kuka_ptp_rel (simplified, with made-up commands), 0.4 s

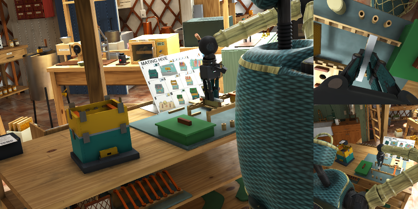R joints 133 49 50 122 -69 -73 62, 610 -213 132, 0 0 -100, 4 100 0, 17. Torso joints 596. Base. Camera -737 1053 654, 78 -56 -28, -60 -79 -10

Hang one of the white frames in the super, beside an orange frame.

PTP_REL {A1 1.70, A2 -6.33, A3 4.39, A4 -3.67, A5 6.90, A6 -1.91, A7 2.36}
GRIP(9.2)
